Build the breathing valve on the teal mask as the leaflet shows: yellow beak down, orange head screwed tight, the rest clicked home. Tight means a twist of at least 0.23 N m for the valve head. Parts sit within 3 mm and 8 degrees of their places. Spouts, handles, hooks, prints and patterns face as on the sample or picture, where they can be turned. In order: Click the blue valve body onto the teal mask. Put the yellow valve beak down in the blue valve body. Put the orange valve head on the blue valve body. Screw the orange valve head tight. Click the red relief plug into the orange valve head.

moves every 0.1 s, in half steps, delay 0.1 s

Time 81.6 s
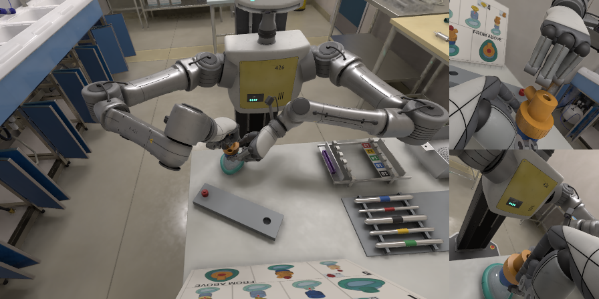C547 R494630373506600508566490575000t523548587i519550634m507547580r490543571e406597393 L499644381418553519522500598022t514475634i517422635m507452568r489453560e630614377

R550498505 Lt503457482
R520498506i499500500 Lt503457483
Ri499502500 Lt503458483
R500498502i499503501 Lt503458483
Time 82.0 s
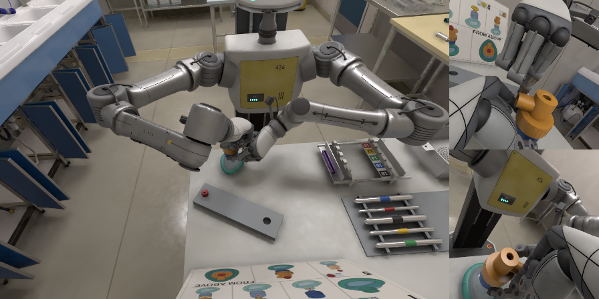C547 R503630373505600507566491575000t523548587i519548633m507547580r490543571e413596387 L499644381417553519522500598022t514475634i517422635m507452568r489453560e630614377

R503498506i499502501 Lt503458483
R516498532i500501500 Lt503458483
R524498561i500501500 Lt503458483
R502498575i500501500 Lt503457482
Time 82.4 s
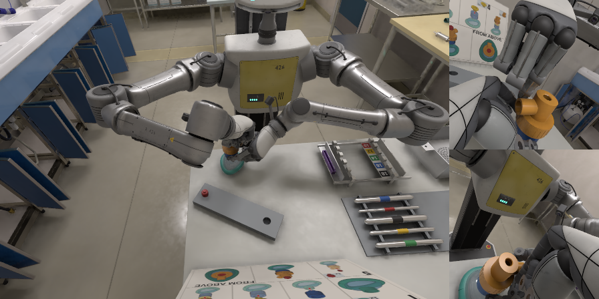C547 R505630377506600507566491575000t523548587i519548633m507547580r490543571e413595387 L499644381418553519522500598022t514475634i517422635m507452568r489453560e630614377

R470498569 Lt503458483
R441498542 Lt503458483
R428498507 Lt503458483
R437498469 Lt502458483
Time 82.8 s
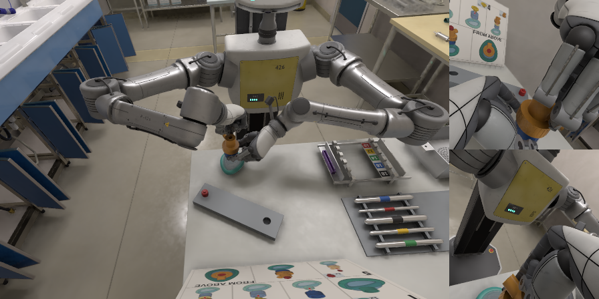C547 R499630388506600506566491575000t523548587i519550633m507547580r490543571e405594395 L499644381417553518522500598022t514475633i517422635m507452568r489453560e630614377

R460500440i500497499 Lt502458483
R497500429i500496499 Lt502458483
R533498435 Lt502458483
R562498462i501495498 Lt502458483
